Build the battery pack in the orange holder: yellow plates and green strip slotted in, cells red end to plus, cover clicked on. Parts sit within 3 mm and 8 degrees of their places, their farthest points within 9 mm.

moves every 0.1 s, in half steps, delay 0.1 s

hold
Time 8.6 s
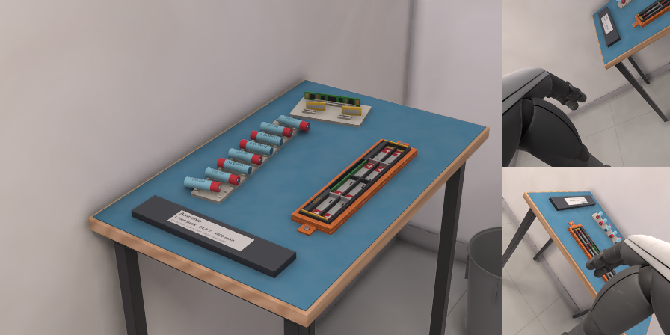C531 R618630494500600500405500531096t515488623i521606624m504606625e710573470 L596628420500600500595500469096t515512623i521394624m504394625e637585341

Le486500496
Le465500492
Le450498490
Le451496491
hold
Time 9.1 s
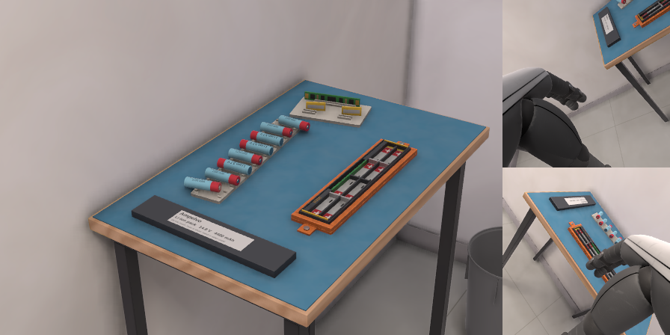C531 R618630494500600500405500531096t515488623i521606624m504606625e710573470 L596628420500600500595500469096t515512623i521394624m504394625e628584339

hold
hold
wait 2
B500499501
B501495506
B503489515
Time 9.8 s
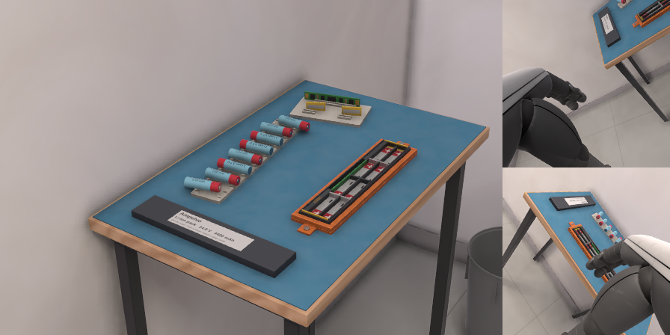C531 R617630495500600500405500530096t515488623i521606624m504606625e710573471 L596628420500600500595500470096t515512623i521394624m504394625e628584340

B506480525
B508472535
B511465544
B513460552
B515454558
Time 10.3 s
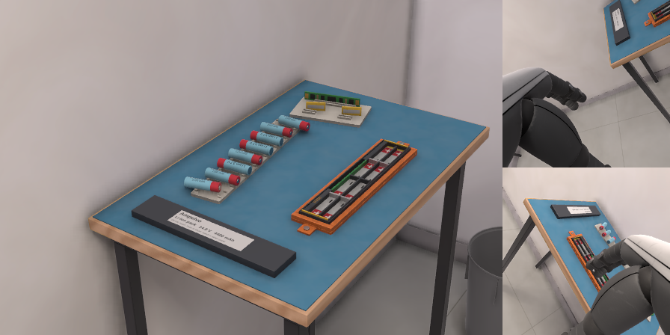C531 R603630504500600500401500516096t515488623i521606624m504606625e698573494 L592628428500600500599500484096t515512623i521394624m504394625e636584353

B516449565
B518446570
B519443574
B520441577
B521440578
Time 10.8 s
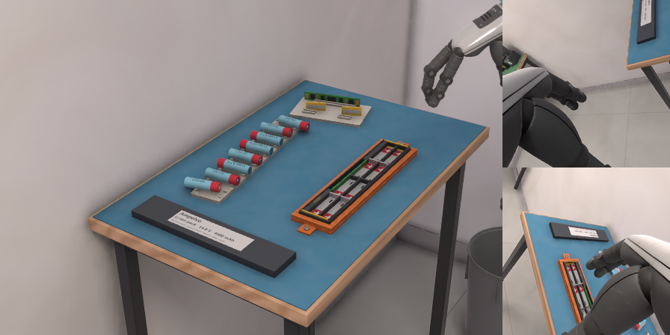C531 R572630516500600500401500488096t515488623i521606624m504606625e666573532 L583628440500600500599500512096t515512623i521394624m504394625e645584379

B521439578
B520440577
B519443575
B518446571
B517449565
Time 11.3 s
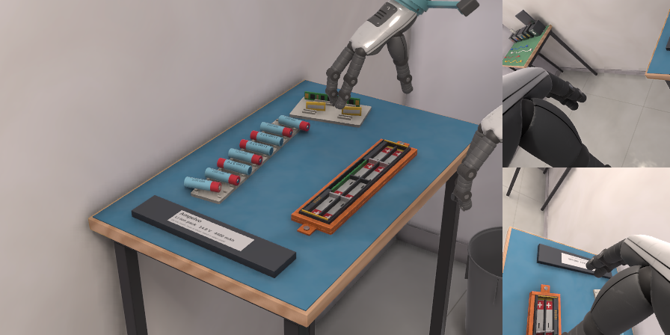C531 R536630520500600500408500460096t515488623i521606624m504606625e622573562 L569628449500600500592500540096t515512623i521394624m504394625e647584410

B515453559
B513459553
B511466545
B508472536
B506479526
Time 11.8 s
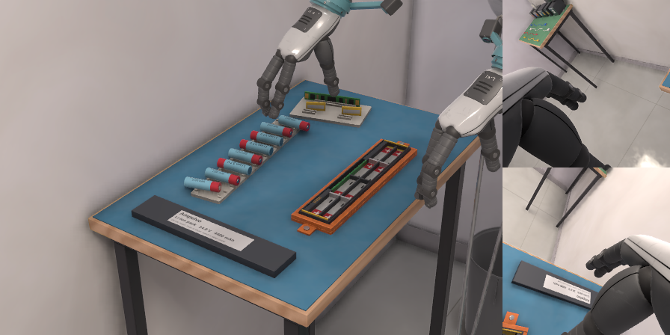C531 R513630516500600500418500443096t515488623i521606624m504606625e589573574 L559628453500600500582500557096t515512623i521394624m504394625e642584429

B504487516
B501495507
hold
hold
hold
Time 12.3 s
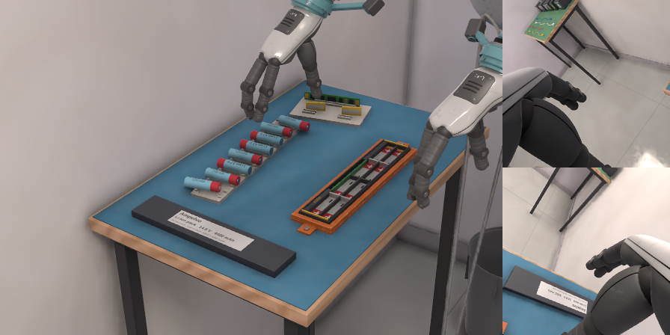C531 R510630515500600500419500441096t515488623i521606624m504606625e584573575 L558628453500600500581500559096t515512623i521394624m504394625e642584432

hold
hold
R500508500e498506503 L500508500e500508500
R501522498e494518506 L501522498e500522500
R500536500e493530507 L500536500e500536500
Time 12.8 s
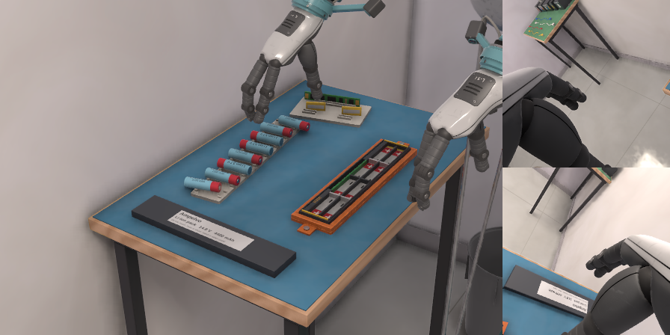C531 R510632515500600500419500441096t515488623i521606624m504606625e583574576 L557630453500600500581500559096t515512623i521394624m504394625e642586432

R499548502e494538506 L500548500e500542500
R500552500e495540504 L500552500e500544500
R501548498e495540504 L500548500e500544500
R500544500e495540504 L500544500e500544500
R500542500e495540504 L500542500e500544500
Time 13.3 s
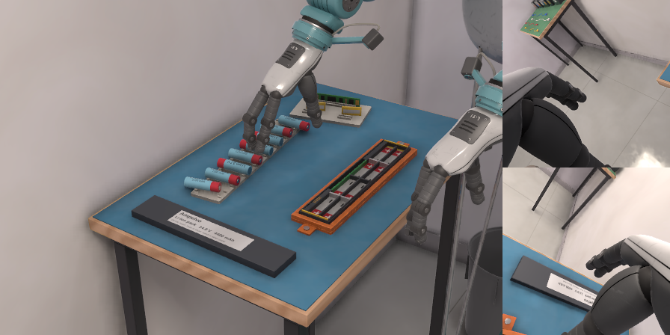C531 R510645515500600500419500441096t515488623i521606624m504606625e582585577 L557643453500600500581500559096t515512623i521394624m504394625e642598432

R500544500e495540504 L500544500e500544500
R500542500e495538504 L500544500e498544499
R500534500e496536507 L500534500e498542499
R500518500e496526507 L500518500e498534499
hold
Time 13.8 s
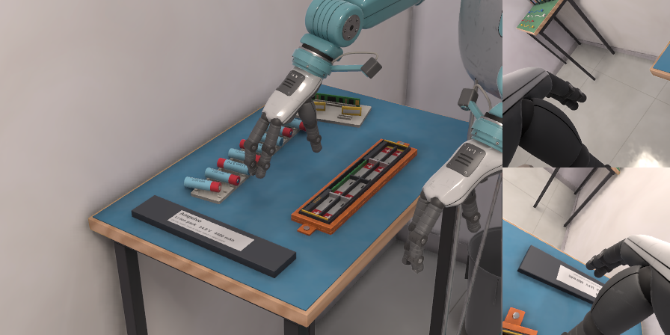C531 R510655515500600500419500441096t515488623i521606624m504606625e581595579 L557652453500600500581500559096t515512623i521394624m504394625e642609432

hold
hold
hold
hold
Re484490514
Re457474535
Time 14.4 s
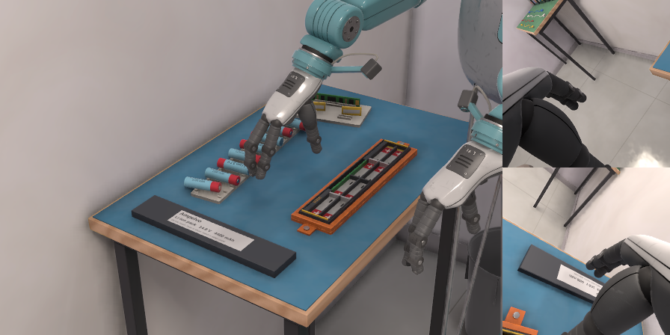C531 R510654515500600500419500441096t515488623i521606624m504606625e580594580 L557652453500600500581500559096t515512623i521394624m504394625e641609432

Re438460546
Re430456544
Re428454536
Re428454528
Re428454521
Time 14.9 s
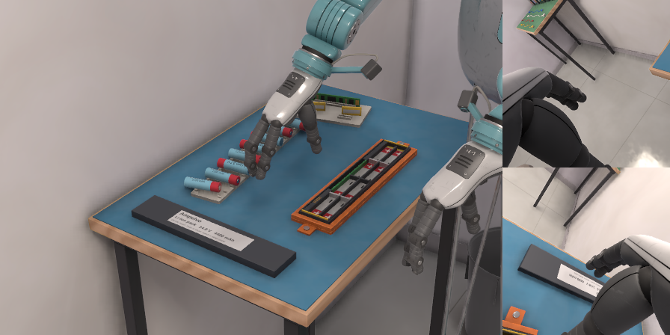C531 R510654515500600500419500441096t515488623i521606624m504606625e562583590 L557652454500600500581500559096t515512623i521394624m504394625e641609432

Re431454513
Re432454507
Re436458500
Re441462496
Re443462493
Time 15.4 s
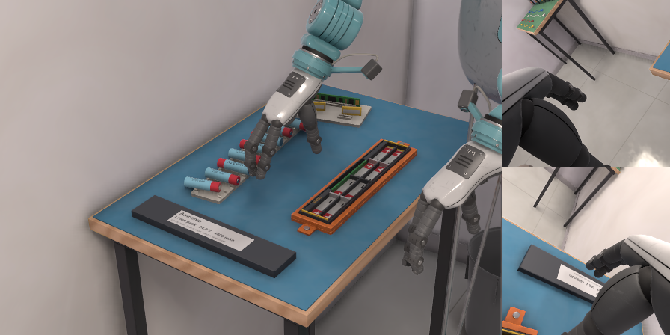C531 R510655515500600500419500441096t515488623i521606624m504606625e545571592 L557652453500600500581500559096t515512623i521394624m504394625e641609432

Re448466489
Re455470489
Re465478488
hold
hold
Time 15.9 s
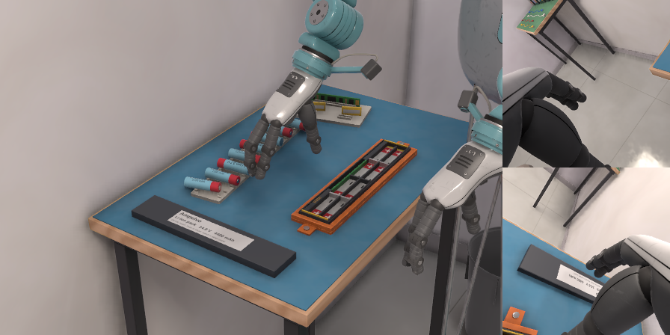C531 R510655515500600500419500441096t515488623i521606624m504606625e534564589 L557652453500600500581500559096t515512623i521394624m504394625e641609432

hold
R502500504500494500500t500502501i500498501m500497500
R504500509500486500500t500508501i500492501m500492500
R507502519500476500500t500511501i500489501m500488500
R510502525500468500500t500512500i500487500m500488500
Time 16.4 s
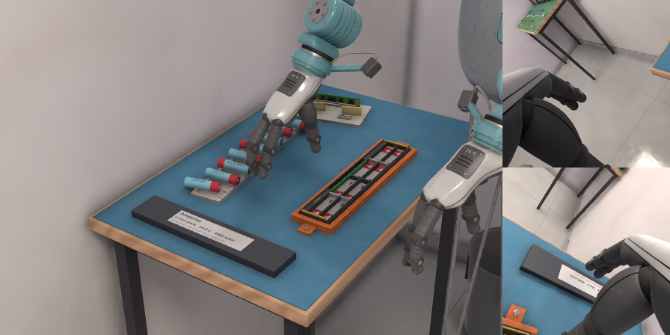C531 R510654516500600500424500435092t515493624i521600626m504601625e534561591 L557652453500600500581500559096t515512623i521394624m504394625e641609432

R512500531500464500500t500512500i500489500m500488500
R512500533498462499500t500512500i500489500m500488500
R512500533498460499500t500514500i500488500m500488500
R514500535500460500500t500513500i500489500m500488500
R512500533500462500500t500511500i500488500m500488500
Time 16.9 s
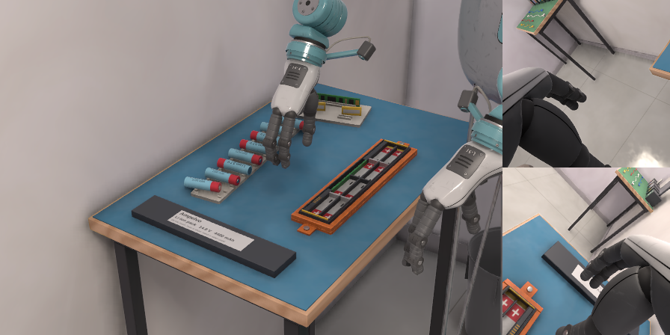C531 R514655524500600499451499413054t515513624i521581626m504582625e532551593 L557652454500600500581500559096t515512623i521394624m504394625e641609432

R513500532498462499500t500509500i500488500m500488500
R512500533500460500500t500509500i500487500m500488500
R514500535500460500500t500509500i500489500m500488500
R513500536500462500500t500510500i500494500m500495500
R513500536500462500500t500501500
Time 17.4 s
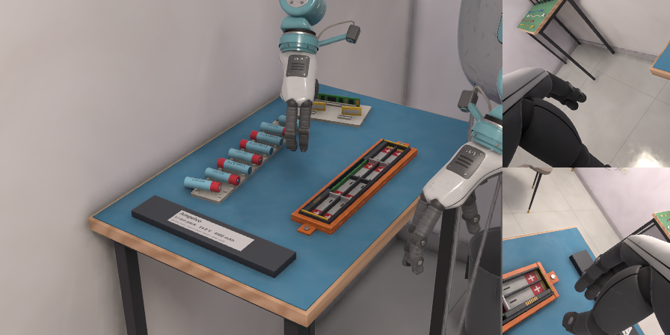C531 R517655534500600499485499401021t515527624i521563626m504563626e534548596 L557652453500600500581500559096t515512623i521394624m504394625e641609432

R512500533498462499500t500504499i500495499m500498499e512502507
R512500533498460499500t500501500i500499500m500498500
R514500535500460500500t500501500i500499500m500499500
R513500532500462500500t500505499i500497499m500499500
R512500533500462500500t500501500i500500499
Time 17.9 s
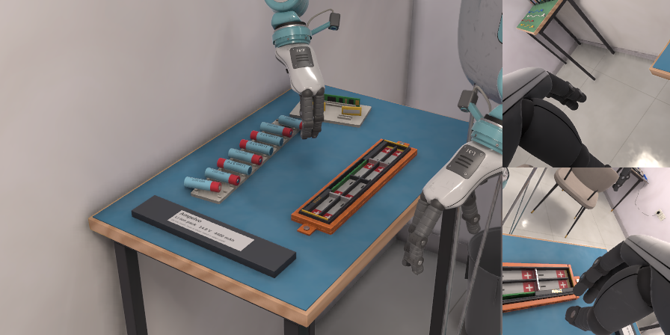C531 R521655543501600498522498402015t515531624i521560625m504561625e536547597 L557652454500600500581500559096t515512623i521394624m504394625e641609432

R512500533500460500500t500504499i500498499m500498499
R514500535500460500500t500500501i500503501m500499500
R514500535500462500500t500501500i500500501
R512500533500462500500t500505499i500497500m500498500
R512500533501460498500t500499500i500501500m500501500
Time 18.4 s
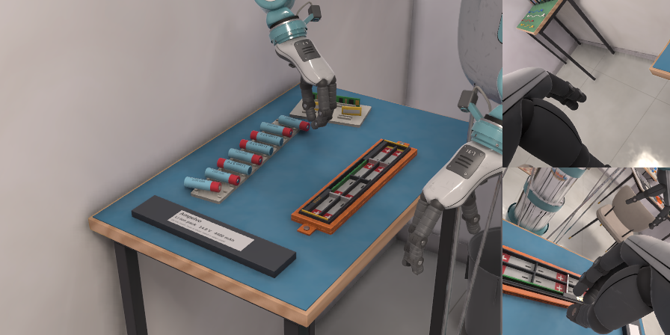C531 R524655552501600498555498417011t515534624i521559625m504560625e535547596 L557652453500600500581500559096t515512623i521394624m504394625e641609432

R512500533499460497500m500501500
R512500533500462500500t500497501
R515500533500462500500
R513498532500460500500
R512500533501460498500
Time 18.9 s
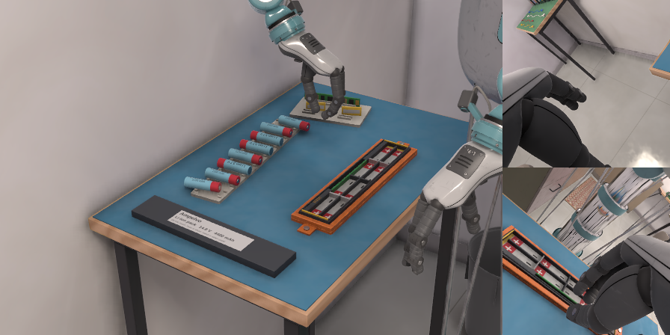C531 R528655561502600498582497442012t515533624i521560625m504560625e534548596 L557652453500600500581500559096t515512623i521394624m504394625e641609432

R512500533501462498500
R512500533500462500500
R512500533500460500500
R513500532500460500500
R513500532501462498500
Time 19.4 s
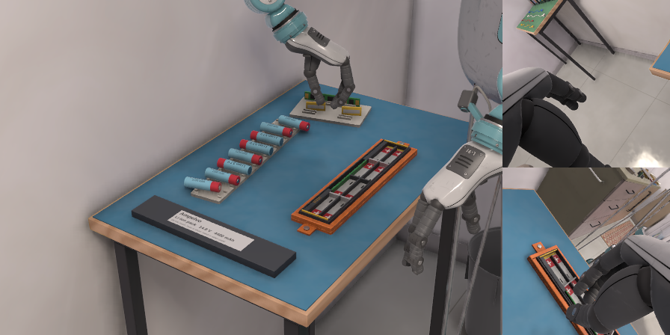C531 R531655570503600499597497476013t515533624i521561625m504560625e534548595 L557652453500600500581500559096t515512623i521394624m504394625e641609432

R514500535501462498500
R512500533500460500500
R512500533500460500500
R513500532501462498500
R515500533501462498500
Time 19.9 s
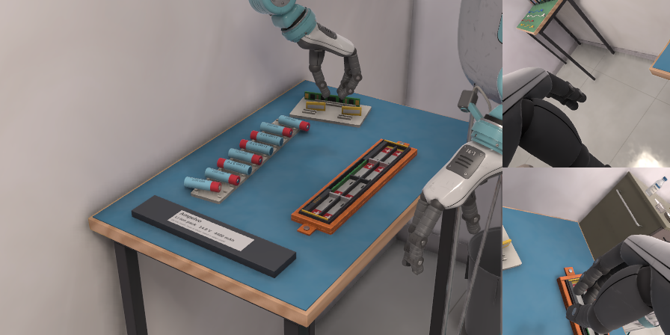C531 R535655579504600500599496513013t515533624i521561625m504560625e533546595 L557652453500600500581500559096t515512623i521394624m504394625e641609432

R514500535500460500500
R512498533500460500500
R512498533500462500500
R515500533501462498500
R513500532501460498500
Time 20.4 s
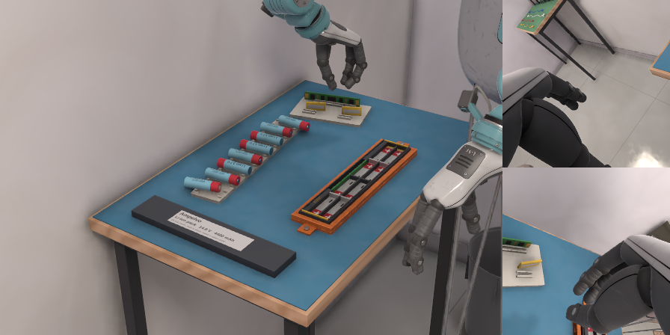C531 R538654588504600502588495547013t515533624i521561625m504560625e531543594 L557652453500600500581500559096t515512623i521394624m504394625e641609432

R512500533500460500500
R512500533500462500500
R513500532500462500500
R514502535502460501500
R513510532500460500500
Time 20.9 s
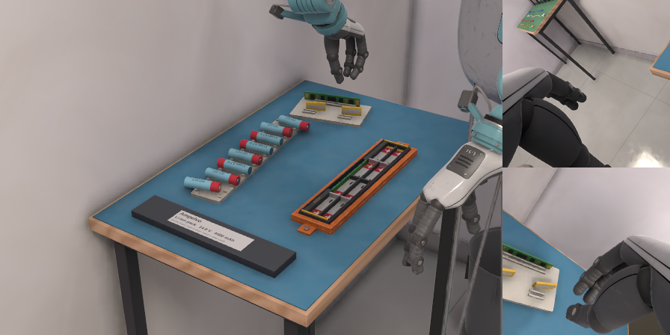C531 R542655597504600503565495576013t515533624i521561625m504560625e530541594 L557652453500600500581500559096t515512623i521394624m504394625e641609432

R515520533501462498500
R515534533502462501500
R514546535502462501500
R512550531500462500500
R511548528500464500500
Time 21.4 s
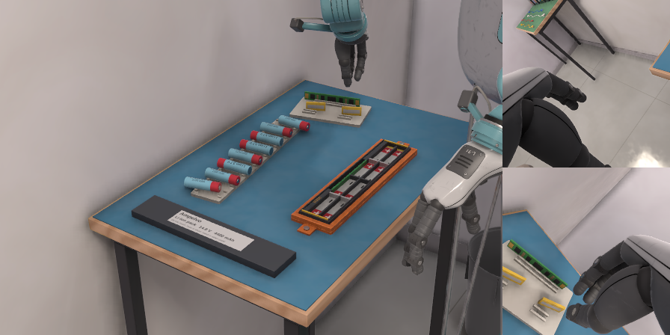C531 R546663606502600505534494594013t515533624i521561625m504560625e539550598 L557652454500600500581500559096t515512623i521394624m504394625e641609432

R509538520502472501500
R504524512502482501500
R501510506
hold
hold
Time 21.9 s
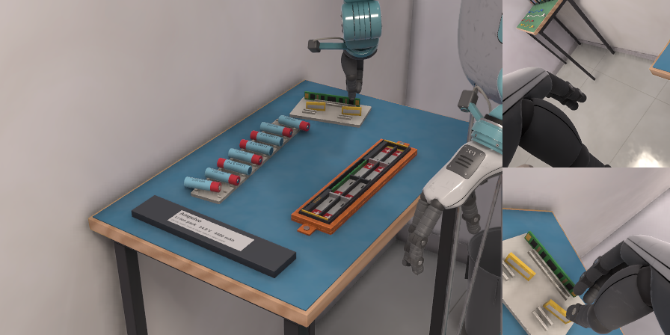C531 R547670610501600506516494599013t515533624i521561625m504560625e544556599 L557652453500600500581500559096t515512623i521394624m504394625e641609432

R500510500e514508504
R500522500
R502530501
R500534500
R500528500
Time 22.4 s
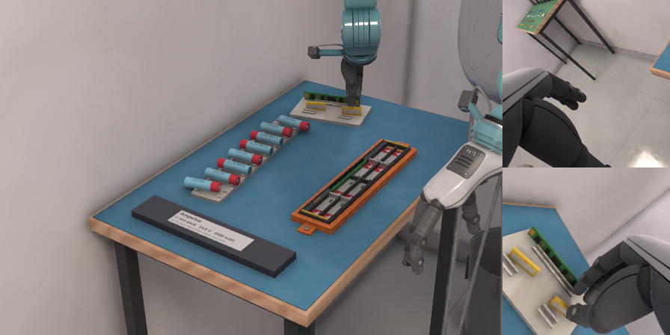C531 R547675610501600506516494598013t515533624i521561625m504560625e549562599 L557652454500600500581500559096t515512623i521394624m504394625e641609432

R498518499
R498510499
R500506500
R502504501
hold
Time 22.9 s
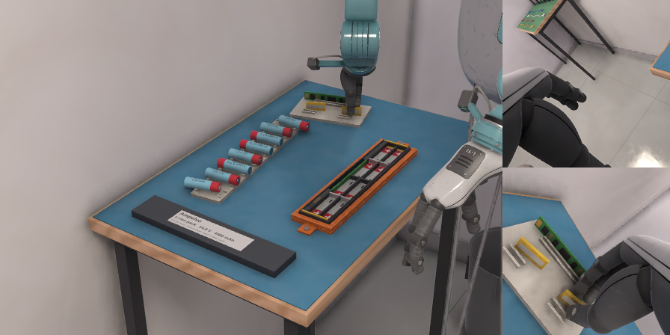C531 R547679610501600506516494598013t515533624i521561625m504560625e551565599 L557652453500600500581500559096t515512623i521394624m504394625e641609432

hold
Rt500504500i500497500m500498500
Rt500506500i500495500m500495500
Ri500495500
Rt500505500i500495500m500495500
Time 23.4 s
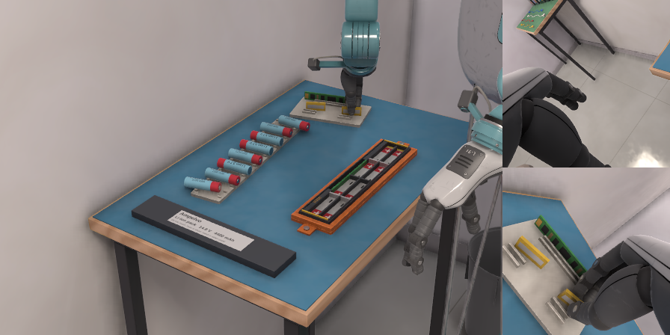C531 R547679610501600506516494598004t515538625i521557625m504557625e551565599 L557652453500600500581500559096t515512623i521394624m504394625e641609432

Rt500505500i500495500m500495500
Rt500500499i500499500m500497500
Rt500505498i500497499m500499499
Rt501509496i499495497m500499498
Rt501511496i499494497
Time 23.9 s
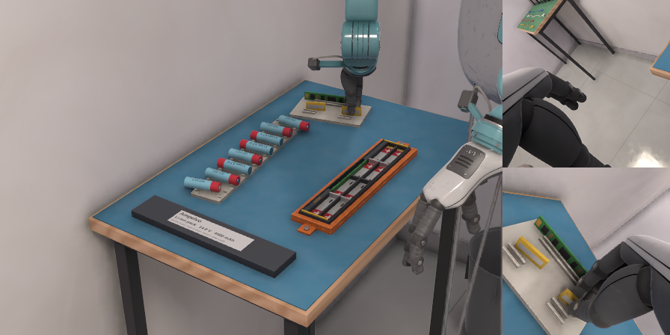C531 R547679610501600506516494598001t515539624i521554626m504555625e551565599 L557652454500600500581500559096t515512623i521394624m504394625e641609432

Rt501510497m500498499
Rm500497499
hold
hold
R500488500t501511496i500493497m500496498
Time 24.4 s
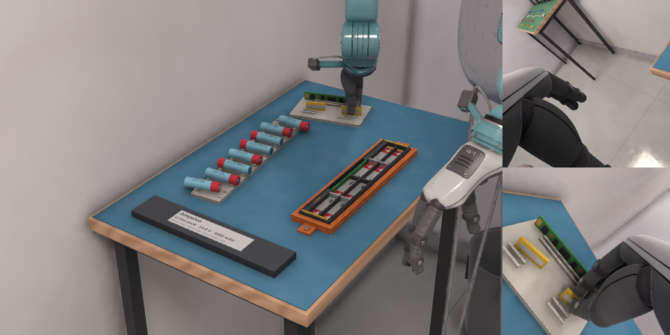C531 R547679610501600506516494598000t515540624i521555625m504555625e551565599 L557652453500600500581500559096t515512623i521394624m504394625e641609432

R500474500t502517494i500489496m501495498
R500464496t502518493m501494497
R504462486500504500500i499488495
R513474468500510500500i498488495
R524490449500516500500
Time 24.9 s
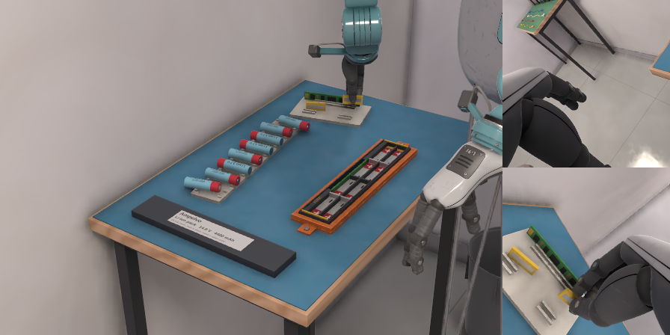C531 R548671607501600506519494598000t515540624i522554625m505555625e546558600 L557652453500600500581500559096t515512623i521394624m504394625e641609432

R534498427500524500500
R539502414503532499500
R538506408503536499500
R540508409501536498500
R538510415501530498500
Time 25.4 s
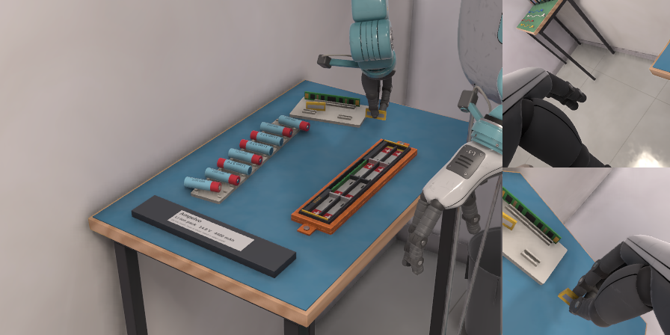C531 R557671587503600507543492590000t515540624i521554625m505555625e551566598 L557652453500600500581500559096t515512623i521394624m504394625e641609432

R534512422500524500500
R524510442500518500500
R515506465500512500500
R507502485
hold
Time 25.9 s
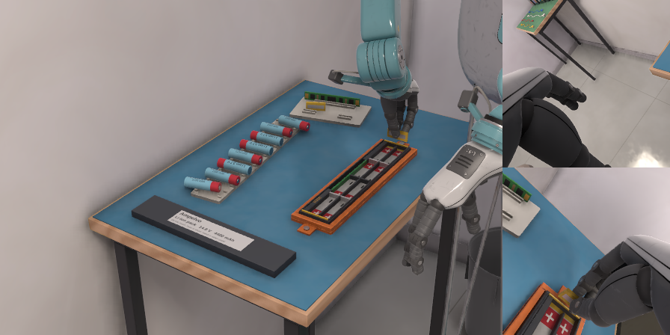C531 R564674572505600507559492581000t515540624i521554625m505555625e557577593 L557652453500600500581500559096t515512623i521394624m504394625e641609432

hold
R500502500502500501500
R501504498502498504500
R501508498
R500512500
R500512500
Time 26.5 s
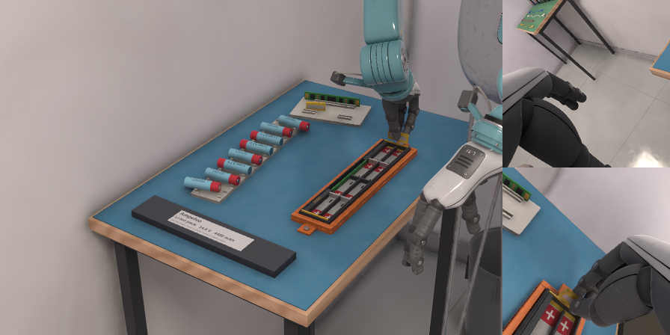C531 R564675571503600508558492581000t515540624i521554625m505555625e558579592 L557652453500600500581500559096t515512623i521394624m504394625e641609432

R500508500
R500504500499500497500
R500504500496500495500
R500506500496500495500
R500508500
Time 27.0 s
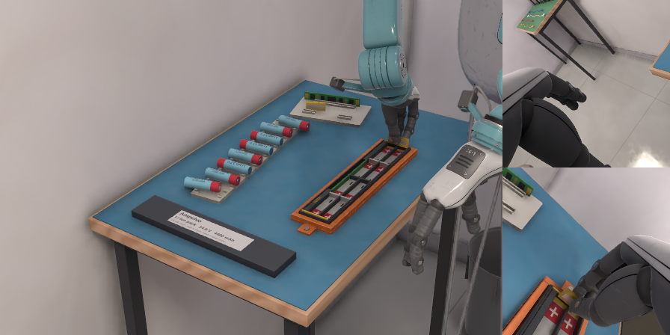C531 R564677571505600506558492581000t515540624i521554625m505555625e558579592 L557652453500600500581500559096t515512623i521394624m504394625e641609432

R498506499498500499500
hold
hold
R501506498t502520491i499486494m500493496
R501510498t504531484i499479489m500489494
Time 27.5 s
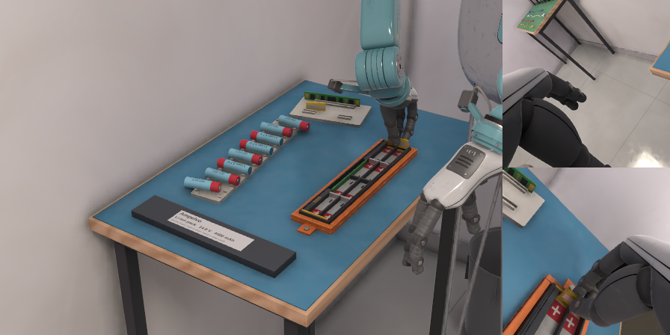C531 R564677571506600506558492581000t515540624i521554625m505555625e557579592 L557652453500600500581500559096t515512623i521394624m504394625e641609432

R501512498501500503500t505534482i498476488m500488494
R501516498502500504500t505534481
R502518497
R501522498501502503500
R501526498501502503500
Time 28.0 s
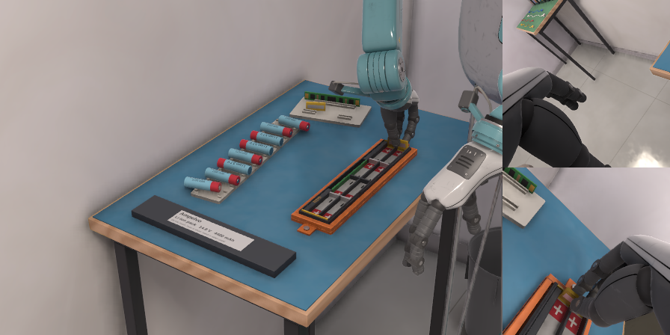C531 R564678571504600508558491581000t515542623i522554625m503555624e558581591 L557652453500600500581500559096t515512623i521394624m504394625e641609432

R501528498
R501528498499500502500
hold
hold
R500514500t502518493i498487495m501494498
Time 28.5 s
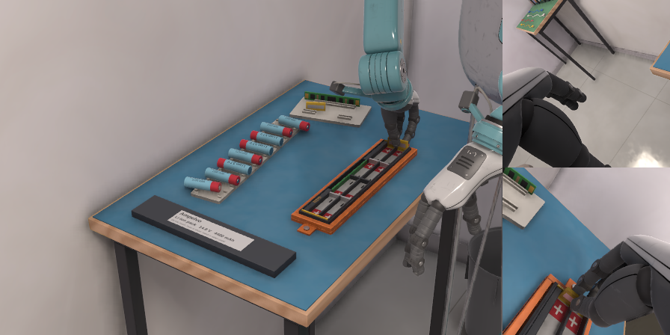C531 R564678571504600508558491581000t515542623i522555626m503555624e558581591 L557652453500600500581500559096t515512623i521394624m504394625e641609432

R502502501t500499500i500499500m500499500e508500503
R502500501i500501500m500501500
Rt500499500i501501500m500502500
Rt500499499i500502499m500502499
Rt500498499i500502499m500503499
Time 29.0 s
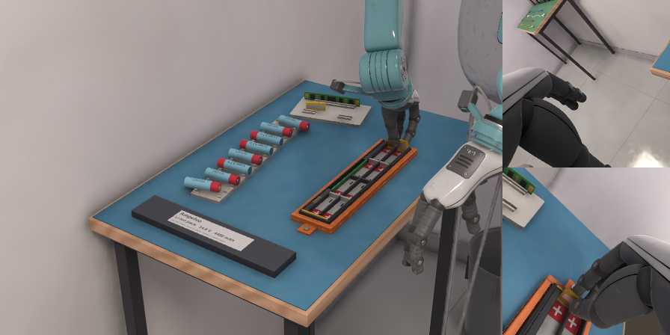C531 R564678571503600508558492581002t516540624i522557626m503557625e559581591 L557652453500600500581500559096t515512623i521394624m504394625e641609432

R500500500t500496500i500504500m500503500
Ri500503500m500502500
Rm500499500
Rm500499500
R499492502497502501500
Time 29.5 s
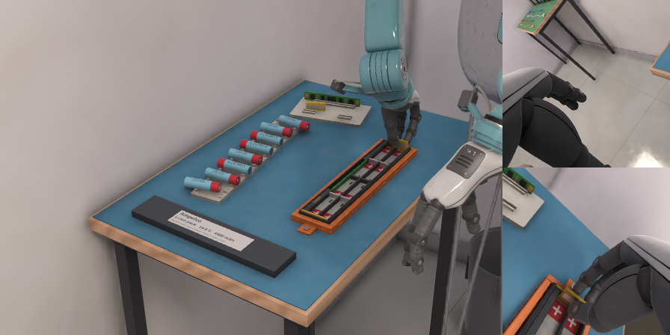C531 R564678571503600508558492581008t516536623i522560625m503559624e559581591 L557652453500600500581500559096t515512623i521394624m504394625e641609432

R498482503494502499500t499499501i499497500m501499501
Rt499502501i499495500m501497501
R502496501498502499500m501496501
Rt500504500i500495500m501495500
R500500500t500505500i500495500m500495500
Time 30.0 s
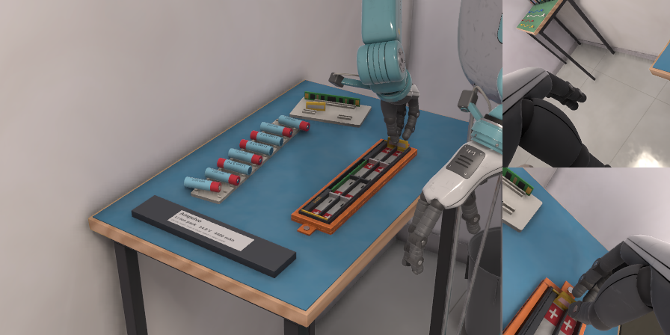C531 R564676572504600505559494580003t515537624i521556625m504556625e558578593 L557652453500600500581500559096t515512623i521394624m504394625e641609432

Rt500505500i500495500m500495500
Rt500501500i500498500m500499500
R498504499t501505498i500496498m500499499
R498510499
R498516499t501507498i499494498m500496499
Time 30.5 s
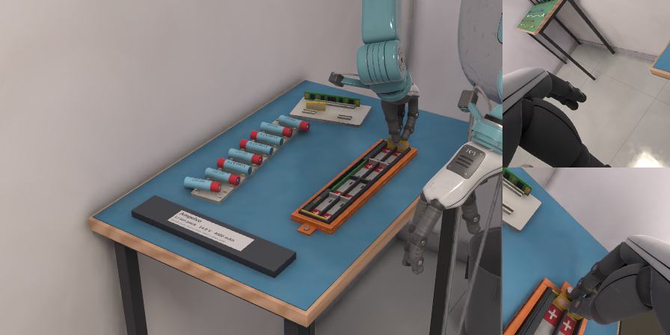C531 R564676572504600505560494580000t515541624i521552625m504552625e558578593 L557652453500600500581500559096t515512623i521394624m504394625e641609432

R498520499
R498520499
R497524498
hold
hold
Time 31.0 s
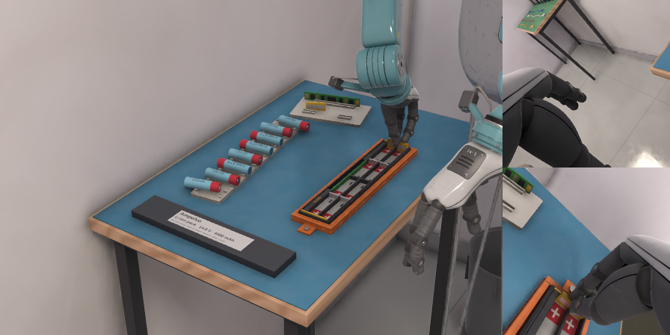C531 R564677571504600506559493580000t515540624i521551625m504551625e558579592 L557652453500600500581500559096t515512623i521394624m504394625e641609432

R500512500t501506499i500497499m500498500
R502502501t500502500i500499500m500499500
R502500501t500499500i500501500m500501500
Rt500498500i500502500m500502500
Ri500503500m500503500
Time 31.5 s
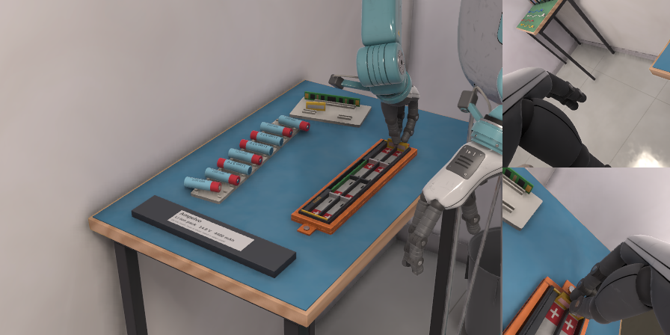C531 R564677572504600505559494580000t515539625i521551626m504551625e558578593 L557652453500600500581500559096t515512623i521394624m504394625e641609432

Rt500498500i500503500m500503500
Rt500494500i500507500m500506500
Rt500492499i500507500m500506500
Rt500493499m500505500
Rt500498499
